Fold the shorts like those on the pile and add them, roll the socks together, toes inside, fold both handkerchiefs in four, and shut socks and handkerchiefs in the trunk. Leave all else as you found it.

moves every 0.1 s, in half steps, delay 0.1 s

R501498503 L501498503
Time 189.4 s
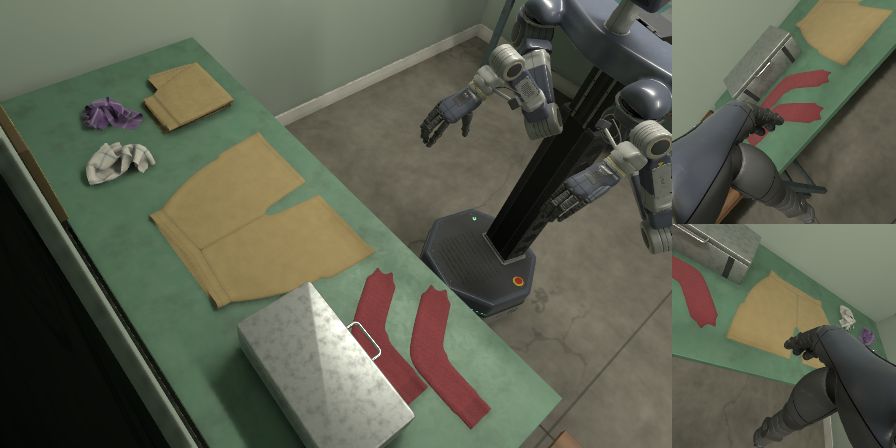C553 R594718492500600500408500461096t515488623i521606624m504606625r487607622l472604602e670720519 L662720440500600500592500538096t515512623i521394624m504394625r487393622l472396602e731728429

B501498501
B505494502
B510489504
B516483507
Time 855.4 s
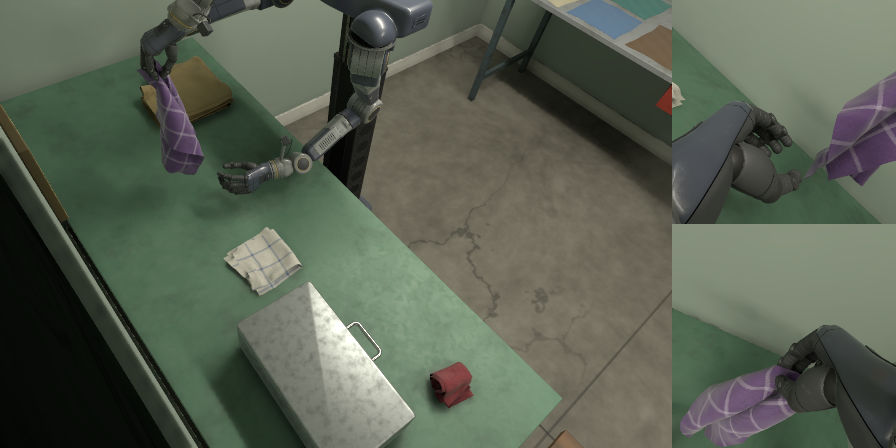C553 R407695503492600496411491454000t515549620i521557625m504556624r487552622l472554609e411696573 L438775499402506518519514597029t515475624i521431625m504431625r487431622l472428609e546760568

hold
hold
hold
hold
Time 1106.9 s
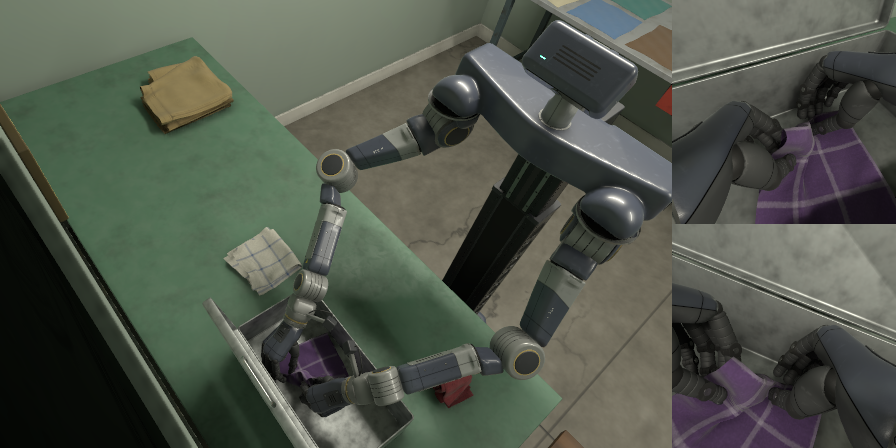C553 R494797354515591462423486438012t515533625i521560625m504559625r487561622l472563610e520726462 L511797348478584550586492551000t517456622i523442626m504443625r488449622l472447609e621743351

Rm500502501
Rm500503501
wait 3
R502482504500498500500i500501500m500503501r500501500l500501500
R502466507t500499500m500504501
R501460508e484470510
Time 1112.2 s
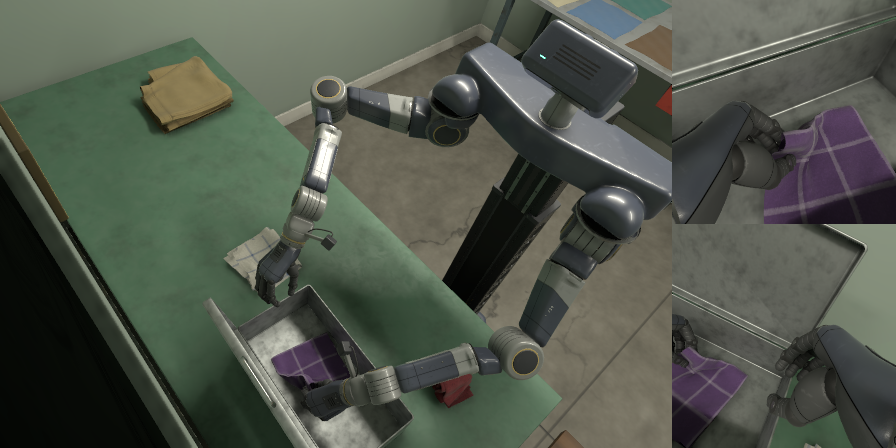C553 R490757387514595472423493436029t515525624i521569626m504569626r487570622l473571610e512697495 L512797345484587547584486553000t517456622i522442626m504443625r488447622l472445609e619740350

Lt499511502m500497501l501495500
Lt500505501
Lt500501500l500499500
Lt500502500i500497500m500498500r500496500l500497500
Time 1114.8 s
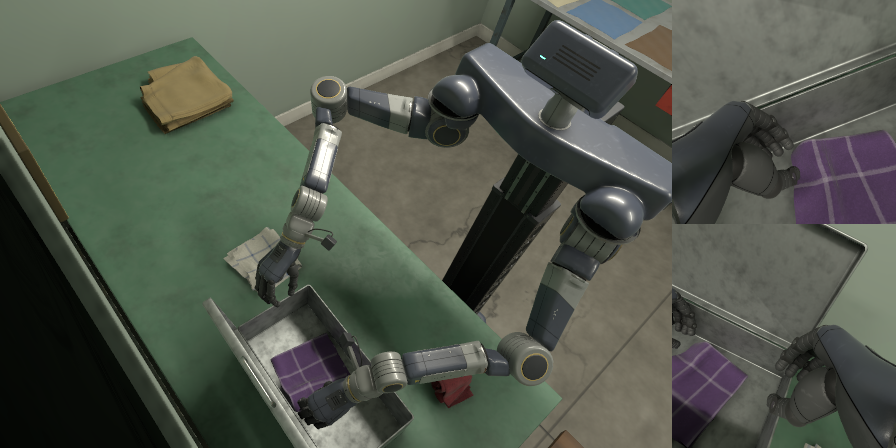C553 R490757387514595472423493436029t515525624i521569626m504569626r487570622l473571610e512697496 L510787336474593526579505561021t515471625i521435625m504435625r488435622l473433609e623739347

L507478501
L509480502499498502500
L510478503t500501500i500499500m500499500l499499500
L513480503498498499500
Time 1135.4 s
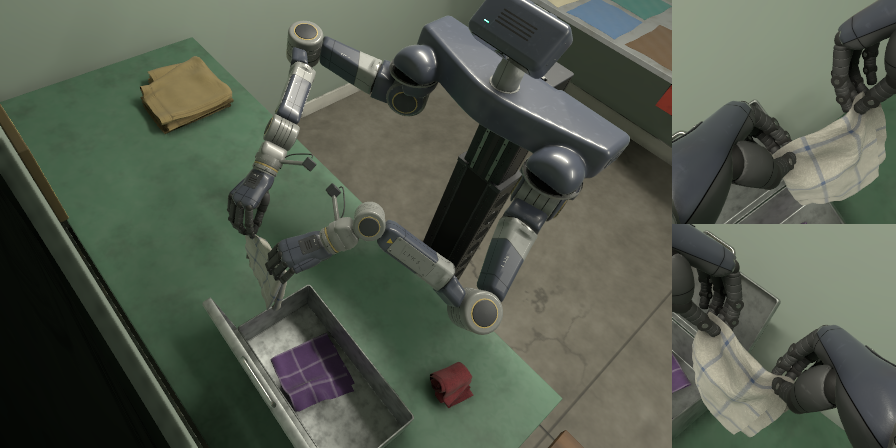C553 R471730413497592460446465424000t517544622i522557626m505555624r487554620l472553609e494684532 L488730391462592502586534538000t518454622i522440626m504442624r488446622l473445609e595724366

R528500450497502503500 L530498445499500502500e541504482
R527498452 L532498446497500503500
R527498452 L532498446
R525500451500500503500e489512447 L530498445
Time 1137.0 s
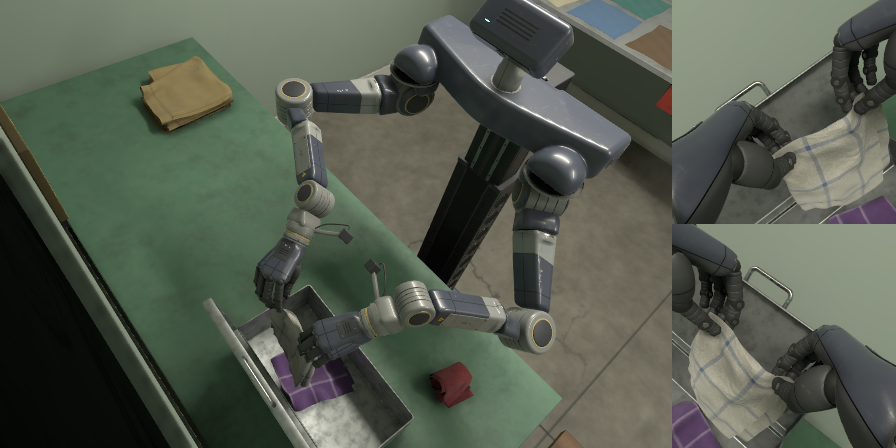C553 R489735369493590457447460425000t517544622i522557626m505555624r487554620l472553609e491696489 L506735347458591499584539537000t518454622i522440626m504442624r488446622l473445609e622729359

R481556482 L488554474e494514508
R480556489499500502500 L487554481e490514510
R481556492 L487552484
R482556493e510526485 L489554485
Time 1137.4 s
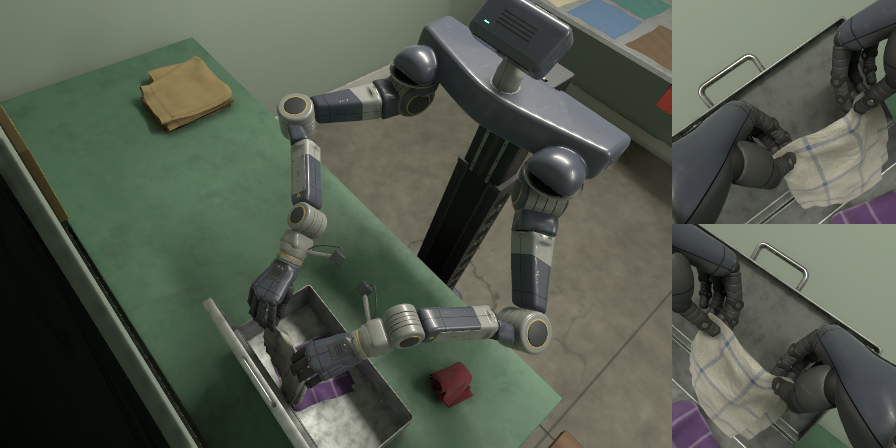C553 R485747363493590457448460425000t517544622i522557626m505555624r487554620l472553609e493704484 L503746341458591499584539537000t518454622i522440626m504442624r488446622l473445609e621731360

R484552494e510524485 L490552487
R488532498 L495532491
hold
R496502507
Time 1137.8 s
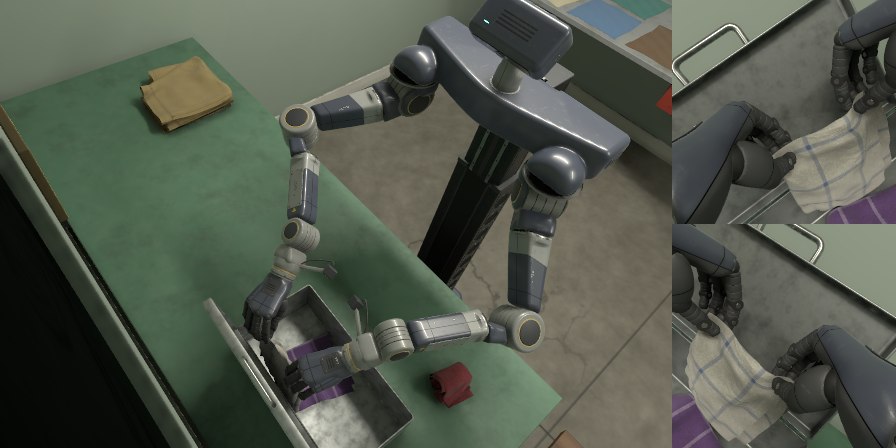C553 R483756361493590457448459425000t517544622i522557626m505555624r487554620l472553609e494709481 L500756338458591499584539537000t518454622i522440626m504442624r488446622l473445609e620734362

hold
hold
hold
hold
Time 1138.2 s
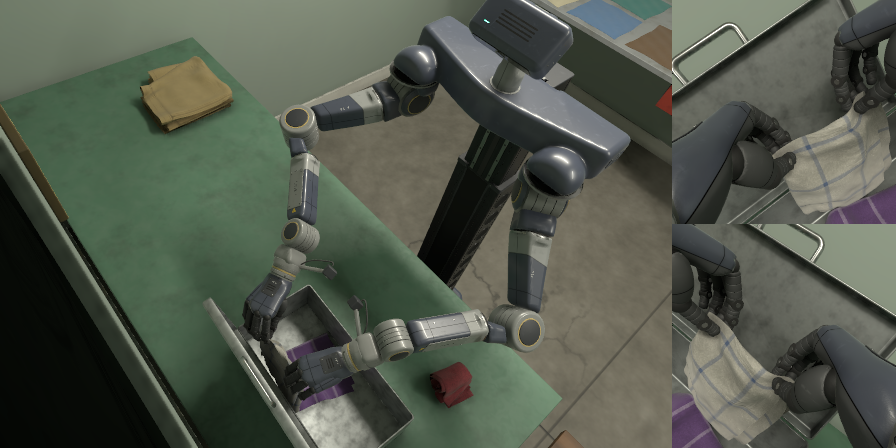C553 R483757361493590456448459425000t517544622i522557626m505555624r487554620l472553609e495709482 L500756339458591499584539537000t518454622i522440626m504442624r488446622l473445609e620734362

hold
hold
hold
hold
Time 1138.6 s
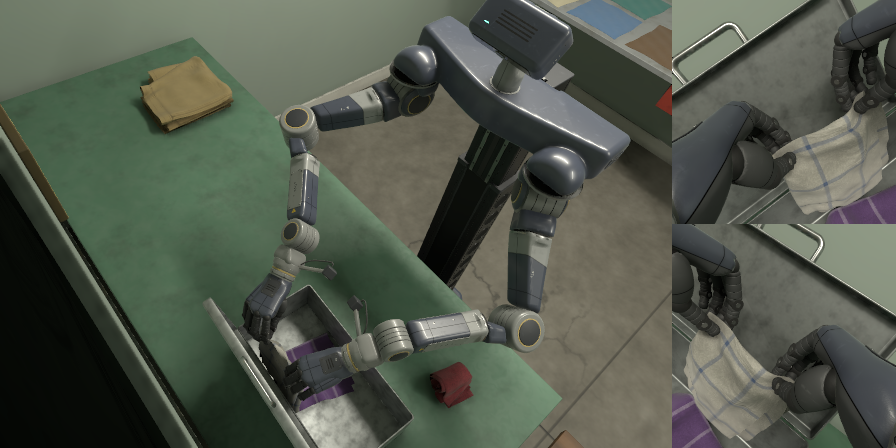C553 R483757361493590456448459425000t517544622i522557626m505555624r487554620l472553609e495709482 L500756339458591499584539537000t518454622i522440626m504442624r488446622l473445609e620734362

hold
R496510507501500498500 L503508500
R497522510503500497500 L503520500501500498500
R498526512 L504524501
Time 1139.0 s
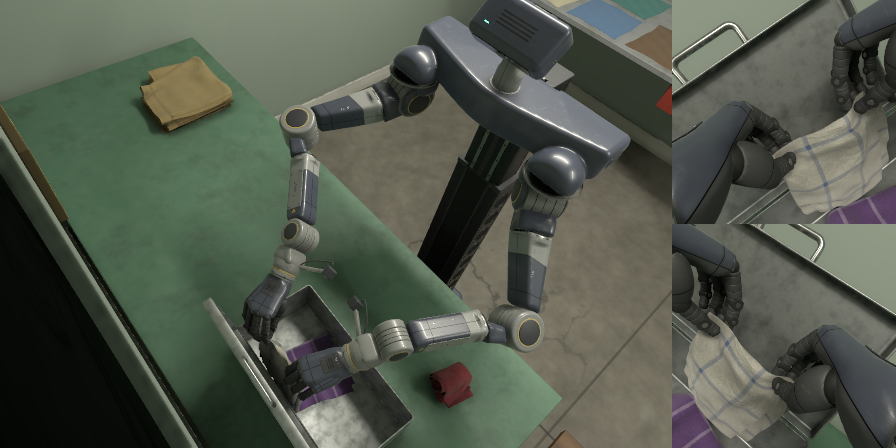C553 R483757361493590456448460425000t517544622i522557626m505555624r487554620l472553609e495710482 L500757339458591499584539537000t518454622i522440626m504442624r488446622l473445609e620735363

R500526513504502498500 L506522502501498498500
R501524514504502498500 L509522502501498498500
R506522515503502497500 L512520505503500497500
R509522518504500495500 L515518507503500497500
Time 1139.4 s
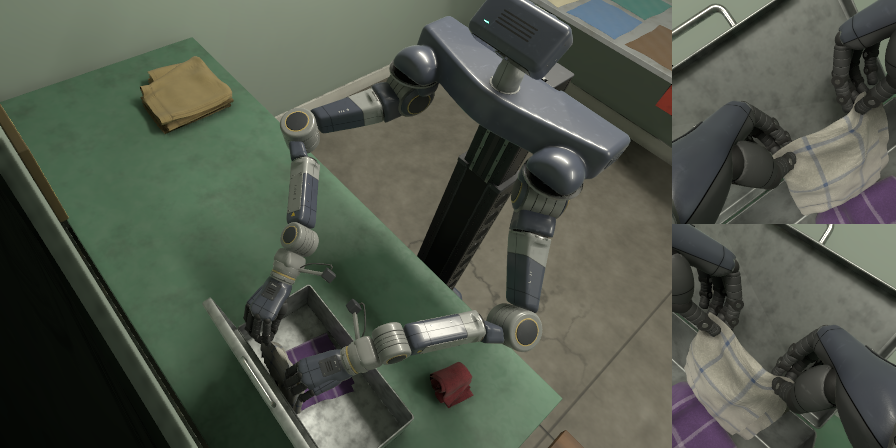C553 R483762362495591458447462424000t517544622i523557626m505555624r487554620l472553609e495712482 L500762340460591500585537537000t518454622i522440626m504442624r488446622l473445609e620737364

R509520518 L516516508503498497500
R504512514 L512510505
R500504510503502500500
L504498498498500499500
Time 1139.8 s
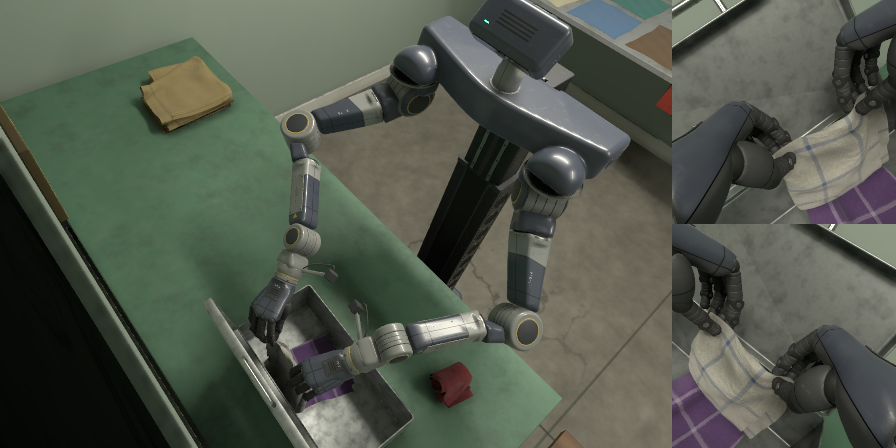C553 R486766364497591459446464424000t517544622i523557626m505555624r487554620l472553609e496714483 L503766341461592502585535538000t518454622i522440626m504442624r488446622l473445609e621739365

hold
hold
hold
hold
R487500500497500503500 L496496489497498503500
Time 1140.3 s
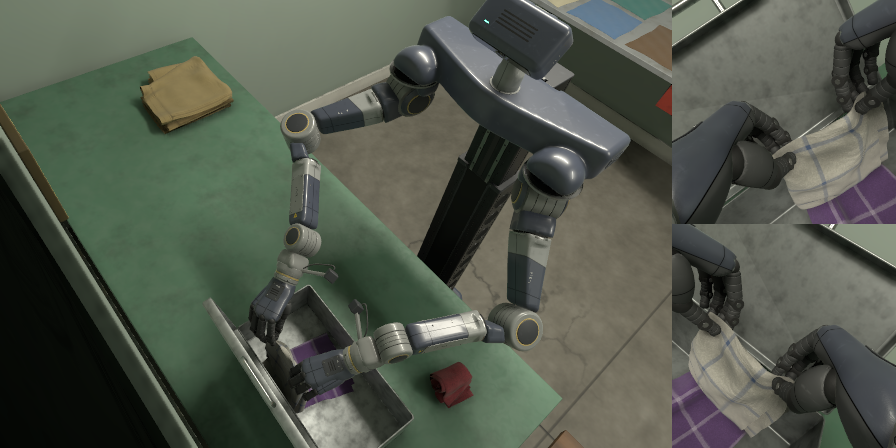C553 R486766364497592460446465424000t517544622i523557626m505555624r487554620l472553609e495714483 L503766342462592502586535538000t518454622i522440626m504442624r488446622l473445609e621738365

R481500492495500506500 L488496483496498505500
R482502493 L490498484495500503500
R488504498497502503500 L495500491495500503500
R492510504e503502497 L499508494
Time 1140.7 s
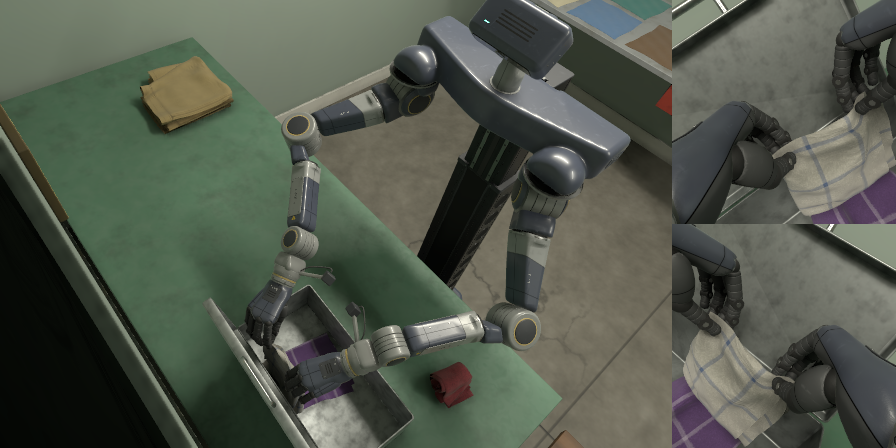C553 R483766362495590458447462424000t517544622i523557626m505555624r487554620l472553609e496715482 L500766339460592500585537537000t518454622i522440626m504442624r488446622l473445609e620738365

R496518507503502500500e502500494 L504516498501498498500
R501520508504500498500e502502494 L507520501
R504522511503500497500e503504500 L512518502503500497500
R504520514503500497500e502504501 L513516503503500497500
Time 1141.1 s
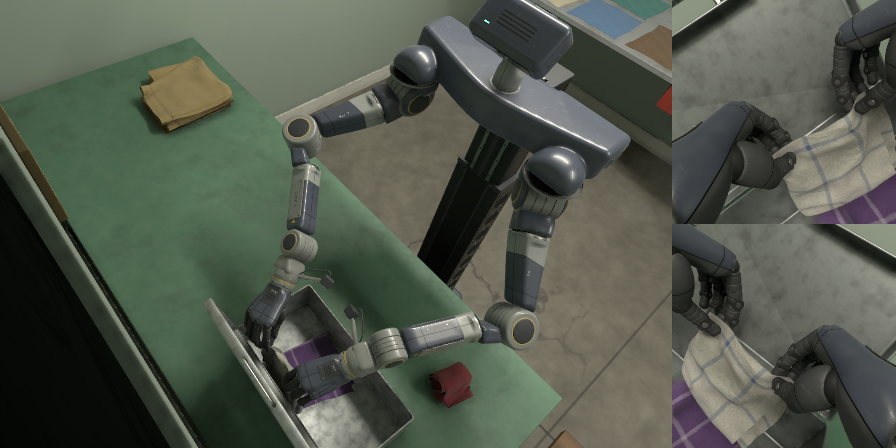C553 R483769362495591458447462424000t517544622i523557626m505555624r487554620l472553609e497716481 L500769339460592500585537537000t518454622i522440626m504442624r488446622l473445609e619739366

R507518516504502498500 L515516507503498497500
R509516518505502497500 L515514507502498494500
R507514516505500497500 L515512507502500494500
R507514516504500495500 L515512507503500497500
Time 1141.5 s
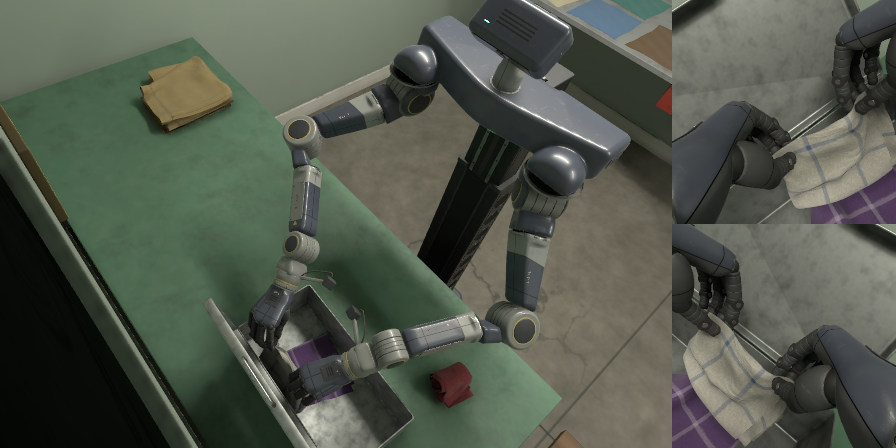C553 R485773364498592460446465424000t517544622i523557626m505555624r487554620l472553609e497718482 L503773341463593502586534538000t518454622i522440626m504442624r488446622l473445609e621740367

R509514518504502495500 L516512508503500497500e508500499
R510514519505502497500 L516510508504500495500
R509514518505500497500 L516510508504498495500
R509514518505500497500 L516512508504498495500
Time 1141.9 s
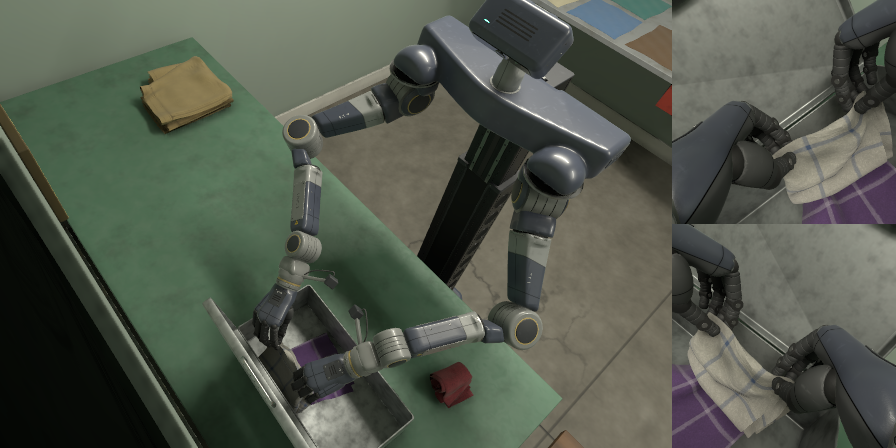C553 R488776366501593462445469423000t517544622i523557626m505555624r487554620l472553609e497718483 L505775343465594505587530539000t518454622i522440626m504442624r488446622l473445609e623740367

R509514518505500497500 L516512508502500494500
R509516518504500495500 L515512507502500494500
R509516518504502495500 L515512507504498495500
R510516516507502495500 L516512506504498495500
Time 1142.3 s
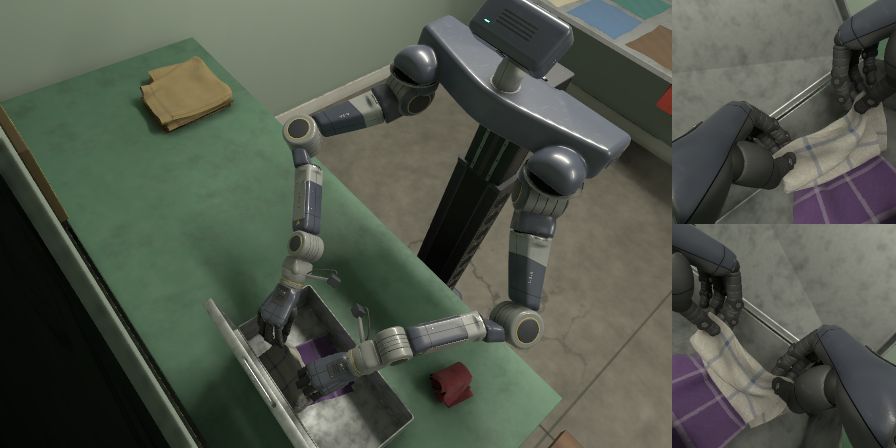C553 R491779368504593465444473422000t517544622i523557626m505555624r487554620l472553609e497719484 L508778346469595507588526539000t518454622i522440626m504442624r488446622l473445609e624742368

R509514515507500495500 L518514507504500495500
R509514515505500497500 L515514507504500495500
R507514516505500497500 L513512506502500494500
R504510514 L510506503
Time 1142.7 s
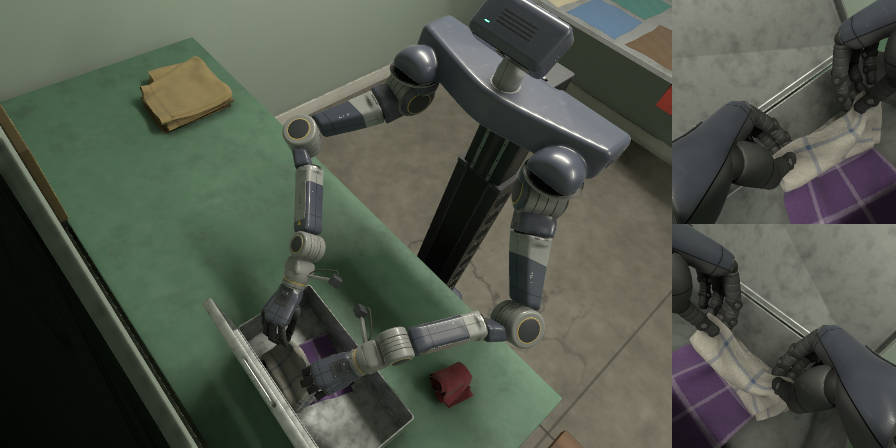C553 R493782370507594468443477421000t517544622i523557626m505555624r487554620l472553609e497719484 L511782348472595511589522540000t518454622i522440626m504442624r488446622l473445609e625743369

hold
L504498498500498500500
hold
hold
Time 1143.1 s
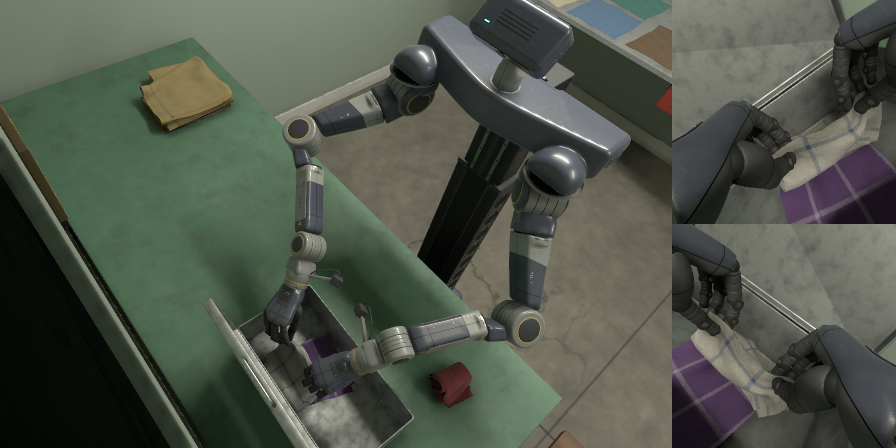C553 R494783371508595469443479421000t517544622i523557626m505555624r487554620l472553609e497719484 L512783349474596511589520541000t518454622i522440626m504442624r488446622l473445609e626743369

R502506510503502497500e497492497 L508504499501500498500
R508512512504502495500 L515510504504500495500
R511516515505500497500 L516514506505498494500
R511518515507500495500 L516514506505498494500
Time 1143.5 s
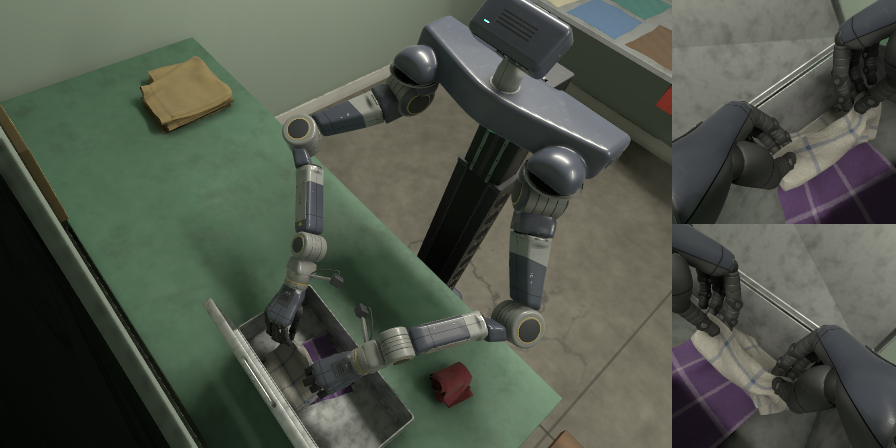C553 R495784372510595470442481421000t517544622i523557626m505555624r487554620l472553609e497719484 L513784349475596513590518541000t518454622i522440626m504442624r488446622l473445609e626744369

R511516515505500494500 L516514506505498494500
R510516516505500494500 L516514506504500495500
R509516515507500495500 L515516507504500495500
R509518515507502495500 L513516506504500493500
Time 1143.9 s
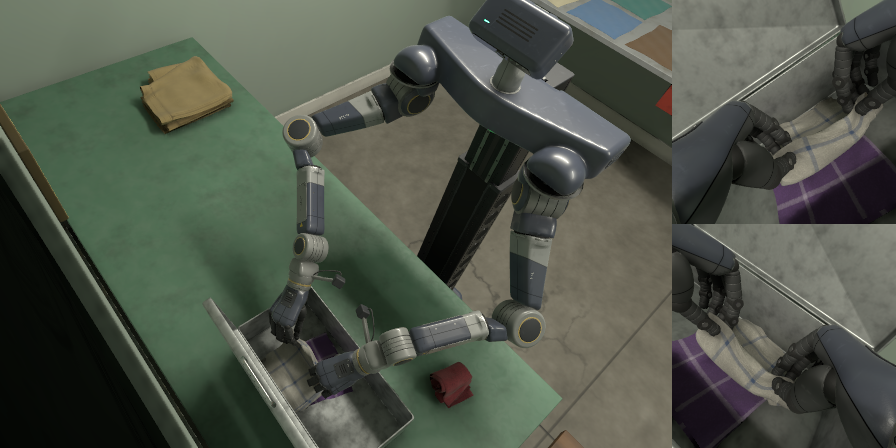C553 R498787374514595473442486420000t517544622i523557626m505555624r487554620l472553609e497719484 L516787351479596516590513542000t518455622i522440626m504442624r488446622l473445609e627745370

R509518515507502495500 L515516504504498493500e499494494
R509518515508500494500 L513516506505498494500
R509518515507500495500 L515514504505500494500
R507516514505500494500 L513514506504500493500
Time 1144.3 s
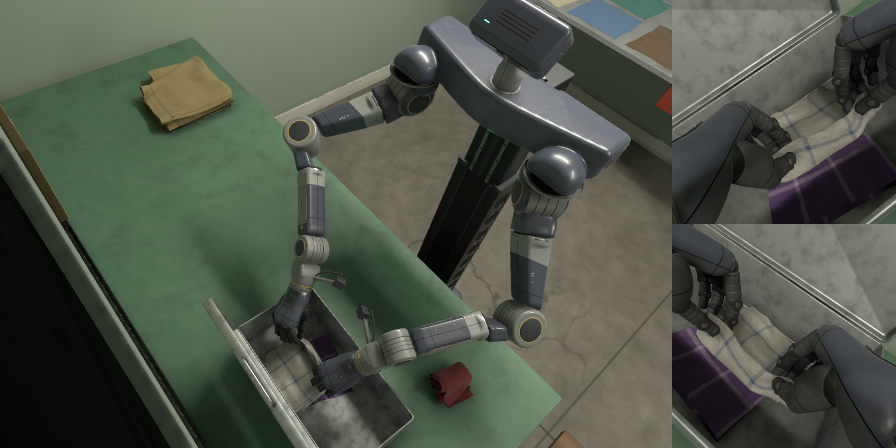C553 R501791376519596477441492420000t517544622i523557626m505555624r487554620l472553609e497719483 L518791353483597520590507542000t518455622i522440626m504442624r488446622l473445609e628744370

R504512511 L509508502
hold
L504500498500500500500
hold
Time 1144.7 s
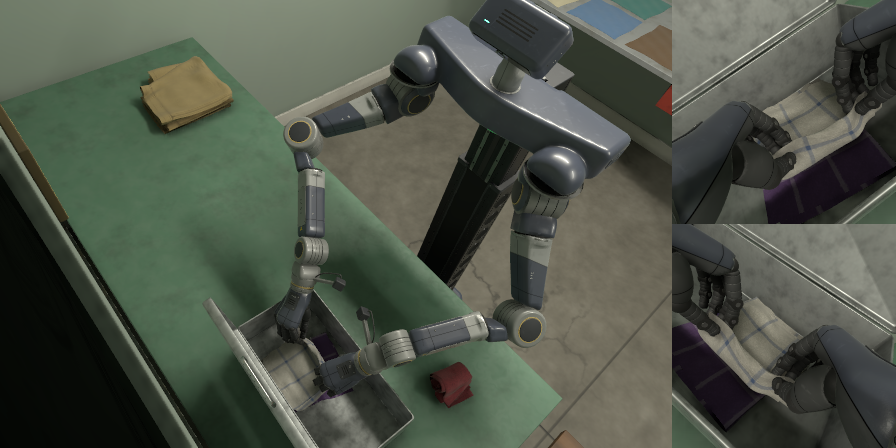C553 R502793377521595479441496420000t517544622i523557626m505555624r487554620l472553609e498720483 L520793354486597522591503542000t518455622i522440626m504442624r488446622l473445609e627745370

hold
R501500508503500500500 L504498498
R502498510t500514494i498486495m500498499r500501501l500502500 L504496501501500498500t499487494i498513495m500504498r500499500l499498500
R502498510503500500500t499500500i498496498m499503501r500505501l499506500 L506496502t498502500i499505498m500499500r500495500l499494500
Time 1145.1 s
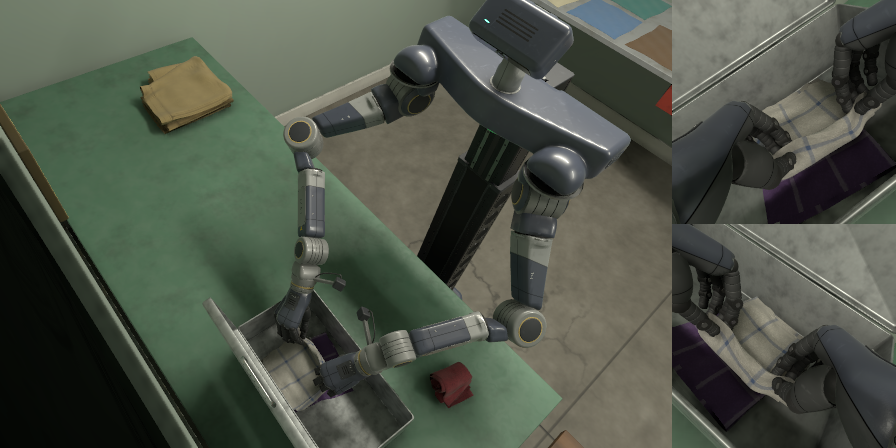C553 R503793377522595479441496420000t517544622i523557626m505555624r487554620l472553609e497720483 L520793354486597522591503542000t518455622i522440626m504442624r488446622l473445609e628745370

R502498510503500500500t498490502i498502499m499505501r500506501l500507500 L507496501500498497500t497512503i499499500m500496501r500493499l500493500
R504498511504500498500t498485502i499506499m500509501r500508501l500509500 L509498502500498497500t497516503i499496500m500494501r500493499l500493500
R506498508t498487502i500505500m500504501r500503501 L506496505503500497500t497513502i500496500m500496500r500495500l500495500
R508498506503500497500t499491501i500507501m500506501r500505500l500508500e498490493 L504498508t499508501i500495500m500496500r500494500l500494500
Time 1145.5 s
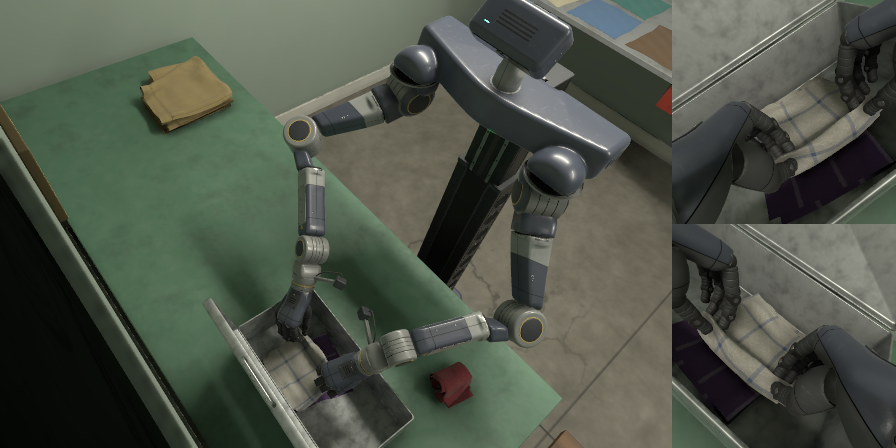C553 R503793379522596482441498420008t516536624i521559625m504560625r487561621l472560609e497719484 L521793354488597523590501543010t516464624i521439625m504438625r488440621l473438609e628745370

R508498506503500497500i500504500 L505496507503500497500t500503500i500497500r500496500l500496500
R506496505503500497500t500497500i500504500m500504500r500505500l500505500 L506496508503500497500t500503500i500496500m500497500r500496500l500496500
R506496505503500497500 L505496507503500497500t500503500i500497500m500497500r500497500l500497500
R506494505t500498500i500502500m500502500r500503500l500503500 L505496507
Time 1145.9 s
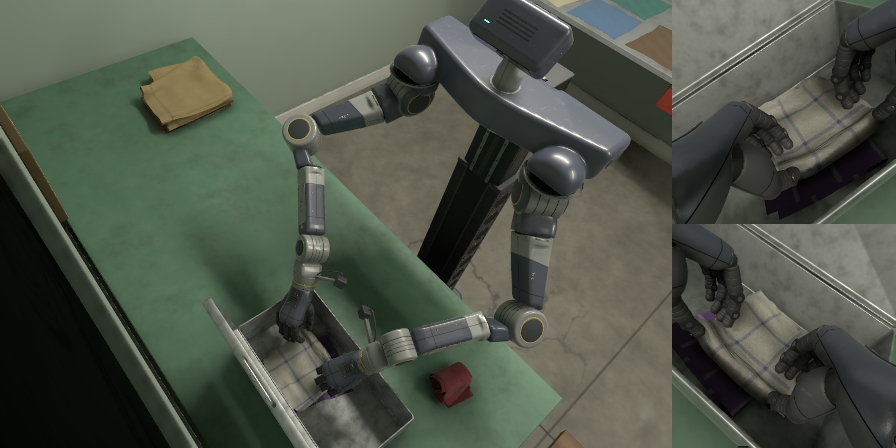C553 R504793380524596483441501420023t515528625i521566625m504566626r487566621l472568609e496717483 L522792356490596525590498543022t515472625i521434625m504434625r488434621l473432609e628744370

R506494505501500498500t500497500i500503500m500503500r500503500l500503500 L506496505501500498500t500503500i500498500m500497500r500497500l500497500
R505494507503500497500r500502500 L506496505503500497500i500498500l500498500
R505496507 L505494507503500497500m500499500
R502498504501500498500
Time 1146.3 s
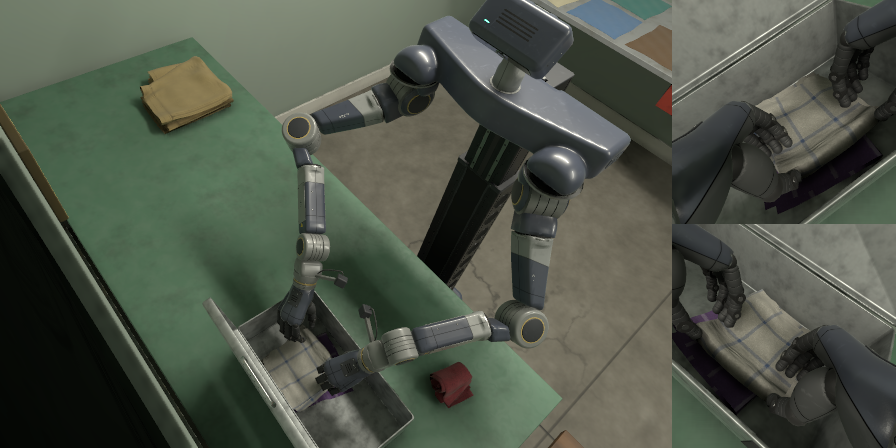C553 R506792380526595485441504420029t515525624i521569625m504569626r487570622l472572609e496716484 L523792356492596527590496543029t514475624i521431625m504431625r488430621l473428609e628744370

R503498503
hold
hold
hold
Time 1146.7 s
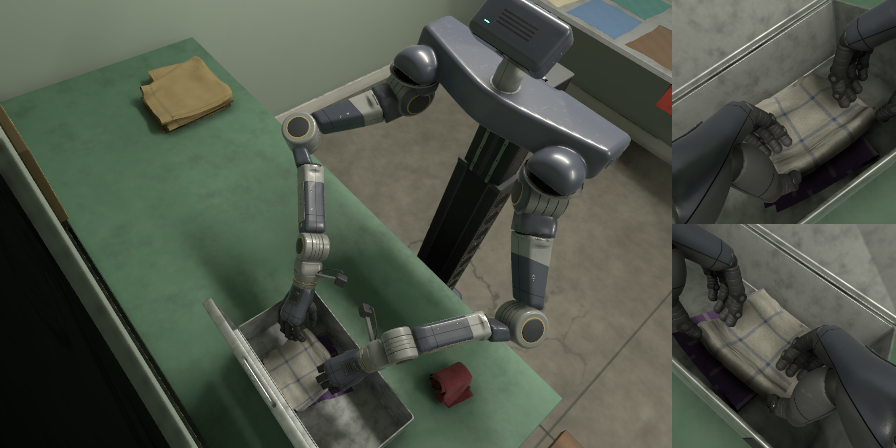C553 R506791381527595485441505420030t515524624i521569625m504569626r487570622l472572609e496716484 L523791357492596527590495543030t514476624i521431625m504431625r488430621l473428609e628744369

hold
R500500503 L500500503
R499500504
hold
L500498503
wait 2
R500464500499500502500 L500464500499500502500t501501500i500499500m500498500r500499500l500498500
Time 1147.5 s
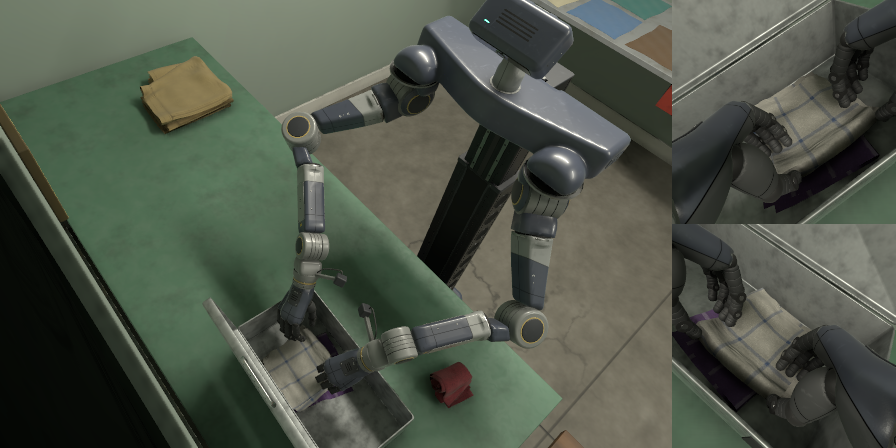C553 R506792381527595485441505420030t515524624i521569625m504569626r487570622l472572609e496716484 L523791357492596527590495543030t514476624i521431625m504431625r488430621l473428609e628744369

R497430500497500503500e486464507 L498430499497502503500t501503500i500497500m500497500r500497500l500497500
R496420502495500503500e484458510 L498418499496502505500
R497426503495500503500e487462510 L497424500496500505500t500504500i500497500m500497500r500497500l500497500
R497434503496498505500 L499434502497500503500t500502500
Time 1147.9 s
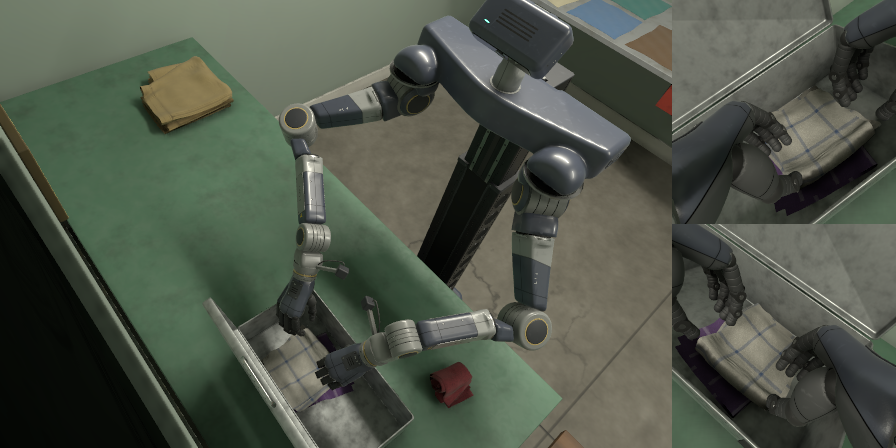C553 R505780381525595483441502420030t515524624i521569625m504569626r487570622l472572609e494710486 L523780356491596526591498542035t515478624i521428625m504428625r488427621l473426609e628741367

R496442505496498505500 L502444501497502503500t500503500i500497500m500497500r500497500l500497500e498476483
R498452509496500505500 L504456501493508502500e501478483
R497460516498500506500t500499500i500501500m500501500r500501500l500501500 L510462500490514500500t500504500i500497500m500497500r500497500l500497500
R496466533499500507500 L526468500488522498500i500497500m500497500r500497500l500497500
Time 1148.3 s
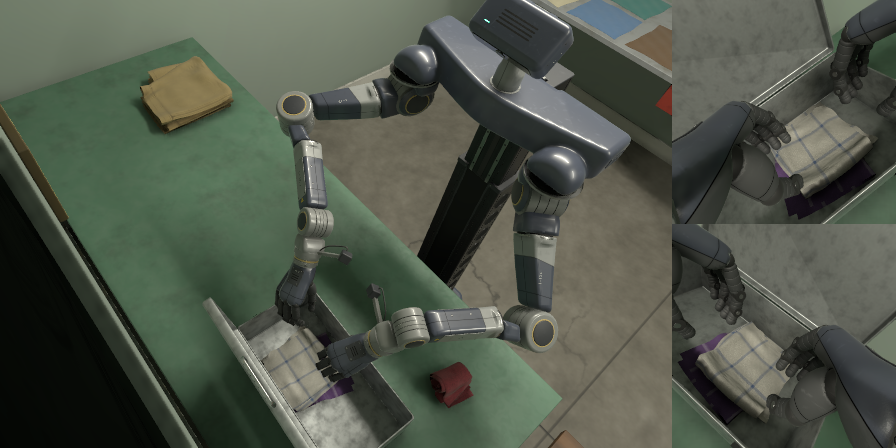C553 R504767381522596481441497419030t515524624i521569625m504569626r487570622l472572609e491704489 L523767356489597522592501540041t515481624i521425625m504425625r488424621l473422609e629736363

R492466548498500506500r500501500 L538470498487526497500t500503500i500497500m500497500r500497500l500497500
R489468564498500506500t500499500e490478559 L552474496487526497500t500503500i500497500m500497500r500497500l500497500
R487470572498500509500t500499500i500501500m500501500r500501500l500501500e493478565 L562476497485526496500t500504500i500497500m500497500r500497500l500497500
R489476576499500507500e496478574 L568480496485526496500t500504500i500496500m500497500r500497500l500497500
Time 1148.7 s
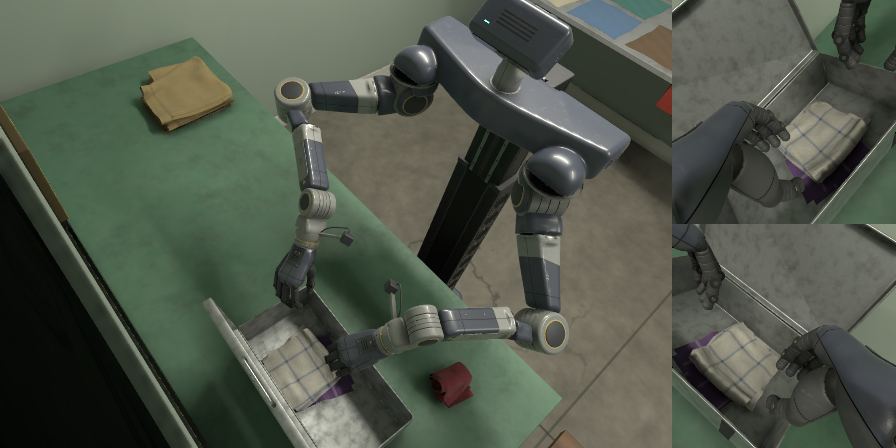C553 R502760391517596479441493419032t515524624i521570625m504570626r487571622l472573609e489700499 L530761355494599514597503523048t515485624i521422625m504421625r487421621l473419609e634733361

R489480579499500507500t500499500i500501500m500501500r500501500 L569482495485526496500t500503500m500497500r500497500l500497500
R490484575499500507500 L569486495485526496500t500503500i500497500m500496500r500496500l500497500
R491486570499500507500t500498500i500501500m500501500r500501500l501501500 L565490497488526495500t500503500i500497500l500497500
R495490563501500506500 L561496496493528496500t500504500i500496500m500496500r500496500l500496500e541492507
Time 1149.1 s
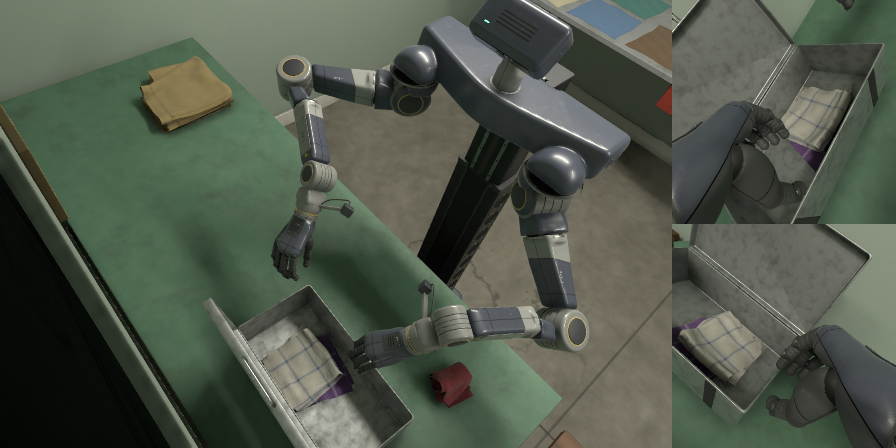C553 R499756407511597478441489420034t515523624i521571625m504571626r487572622l472573609e490696516 L545757353499600503600501503056t515489624i521418625m504417625r487417621l473415609e645732362

R497494557501500506500r500501500l500501500 L556500495496530499500t500504500r500497500e535492508
R499494551501500506500l500501500 L553504495500532500500t500505500i500496500m500496500r500496500l500497499
R501494550501500506500i500501500m500501500r500501500l500501500e514484546 L555506496501532498500i500496500m500496500r500496500l500498499
R501494550501500506500 L555508496500530500500t500505500i500495500m500495500r500495500l500496499
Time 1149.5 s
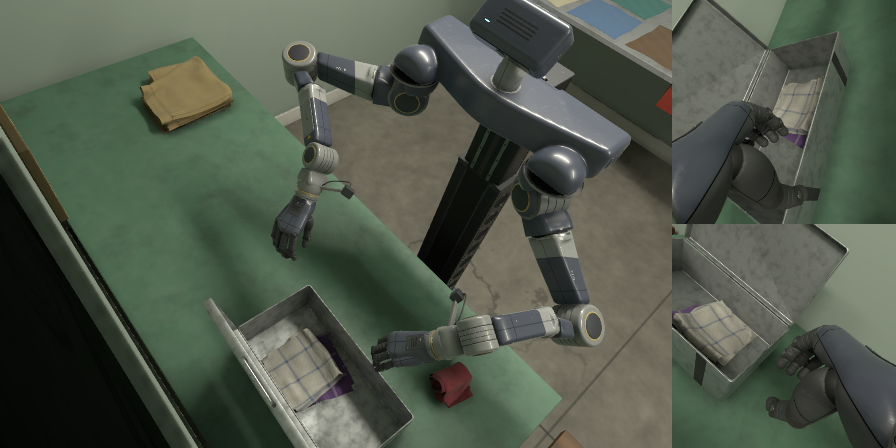C553 R498754420506597478442486420036t514521624i521572625m504572626r487573622l473575609e493695529 L558758352500600500598500481065t515493625i521413625m504413625r487413621l473410609e653731364

R501494550501500506500t501499500l500501500 L556510495500530500500
R501494550499500507500 L555510496500532500500t500505500i500496500m500495500r500496500l500496499
R501496550499500507500i500501500m500501500r500501500l500501500 L554512498500532500500t500504500i500496500r500496500l500497499
R503498549501500506500t500499500 L554514498501530498500t500505500i500495500m500495500r500495500l500497499
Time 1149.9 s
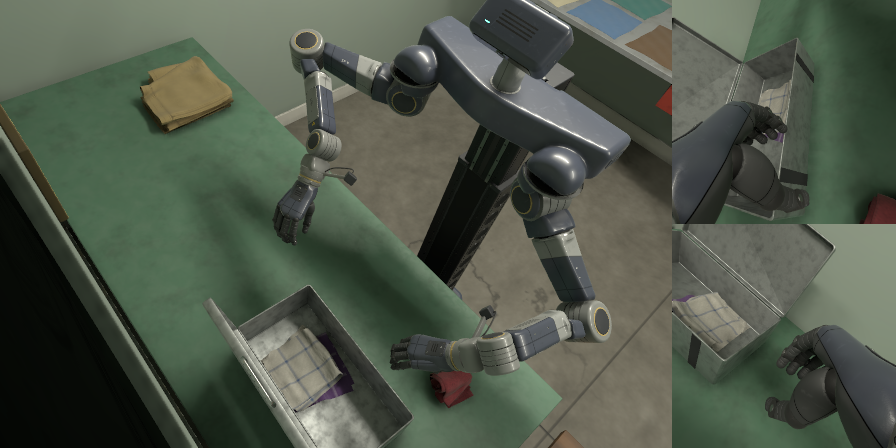C553 R497753430502598478443483420038t515521624i521573625m504573626r487574622l473576609e497693540 L570760350500600500591500458076t515499625i521408626m504408625r487407622l473406607e659732367

R503498549501500506500l500501500 L552516499501530498500t500504500i500496500m500496500r500496500l499496498e517492504
R503498549501500506500 L552516499498532499500t500504500i500496500m500496500r500496500l499496498
R505498551501500506500 L553518502498532499500t500504500i500496500m500496500r500496500l499496498
R505500553501500506500 L551524504500530500500t500504500i500496500m500496500r500496500l499495498
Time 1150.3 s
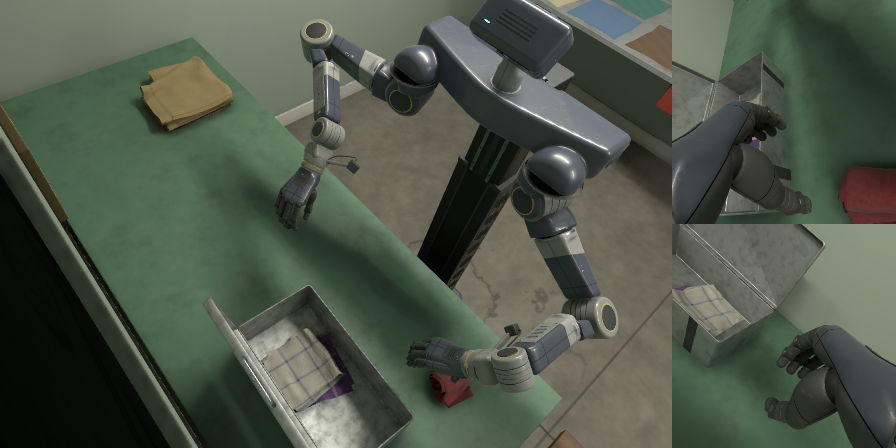C553 R497752441497597478443480420039t515520624i521574625m504574626r487574622l473576609e504692551 L581763350500600500578500438087t515504625i521402626m504402625r487402622l473403606e663731369

R505500553501502508500e543488546 L550530505500528500500t501504499i500496499m500496500r500496500l500495497
R505500553501502508500e547486547 L549538507500528500500m500496500r500496500l500496498
R505498553499500507500 L548544508501530498500t500504499i500497499m501495500r500495500l500496498
R507500555499500507500 L549550509501528498500
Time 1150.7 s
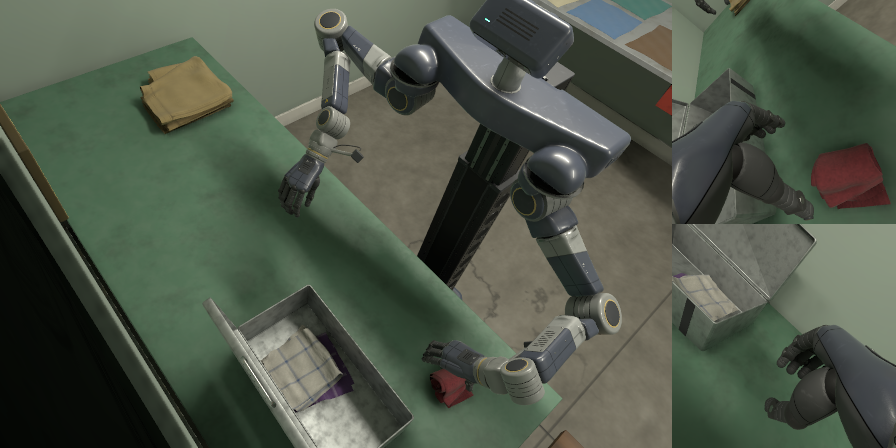C553 R498752453491597478444477420039t515520624i521574625m504574626r487574622l473577609e515689562 L592770350499600500563500422096t515509624i521399626m503397625r487396622l472398603e666732372

R509500552499502507500 L545550508498526499500m500498500
R507500532 L529530506498516499500
R504500511 L510508503500506500500
hold
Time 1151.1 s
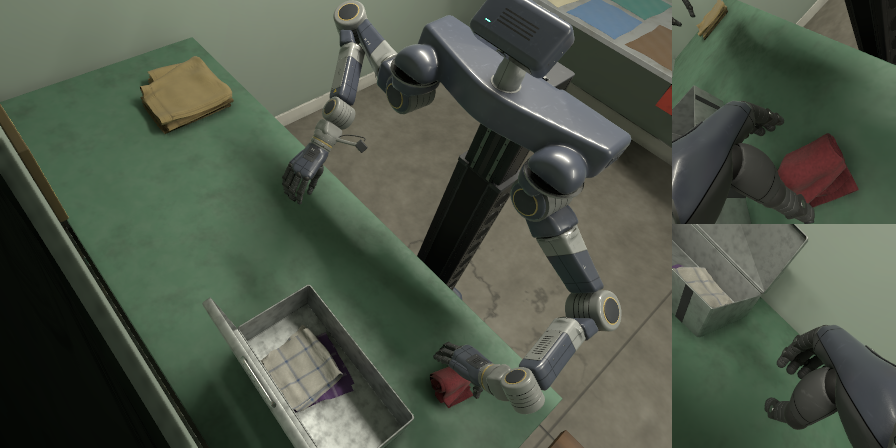C553 R500752462487597477444474421039t515520624i521574625m504574626r487574622l473577609e527688570 L601779352500600500548500412096t515512623i522394624m504394625r487393622l472396602e668734375

hold
hold
hold
L500502503t500499500i499501500m500501500r500501500
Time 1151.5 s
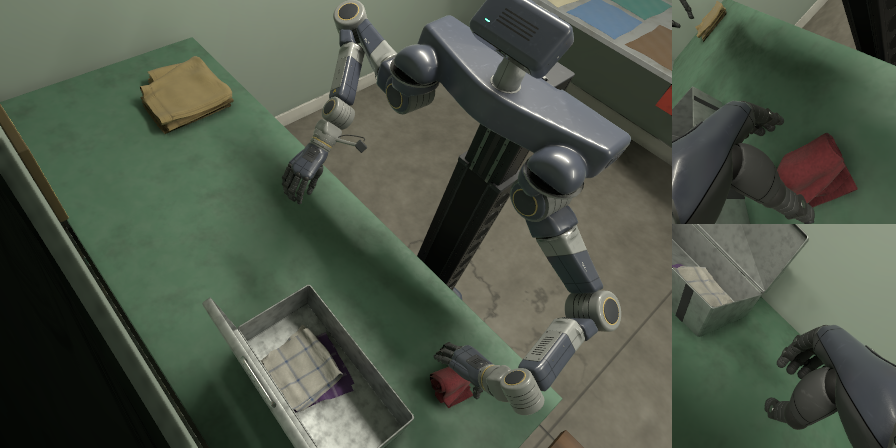C553 R499752462487597478444474421039t515520624i521574625m504574626r487574622l473577609e527688570 L601780352500600500547500412096t515512623i522394624m504394625r487393622l472396602e668734374

L500506503
L500510503498500499500
L502512501
L502510501497498500500e503498500
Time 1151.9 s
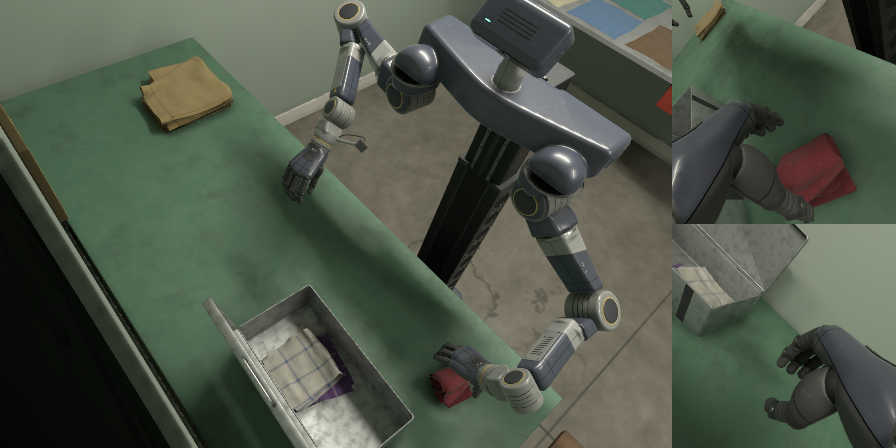C553 R499752462487597478444474421039t515520624i521574625m504574626r487574622l473577609e527688570 L601781352501600500547500412096t515511623i521396624m504394625r487394622l472396602e668735375

L502510501t500499501m500501500r500501500l500501501
L500510503
L500510503498500499500
L502510501
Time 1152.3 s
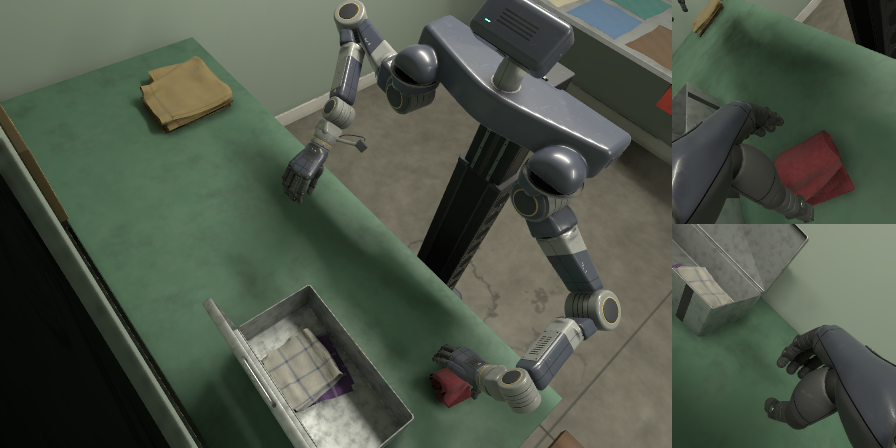C553 R499752462487597478444474421039t515520624i521574625m504574626r487574622l473577609e527688570 L601783352501600499548499412096t515511623i521395624m504395625r487395622l472397603e668735375

L500510503
L500510503498498499500i500501501m500501500r500501500
L502510501
L502510501
